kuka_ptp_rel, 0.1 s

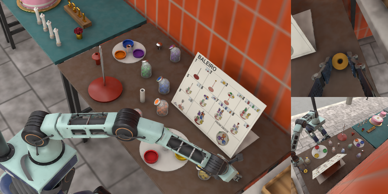R joints 64 68 -5 51 45 43 -74, 452 -665 28, 54 -19 -82, -34 -94 -1, 42. Torso joints 265. Base. Camera -441 -831 1463, 54 38 -75, 57 -82 0

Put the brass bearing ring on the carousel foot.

PTP_REL {A1 0.05, A2 -0.34, A3 0.18, A4 0.08, A5 -0.43, A6 0.13, A7 0.36}
GRIP(32.2)
SET_torso({t1 6.9})
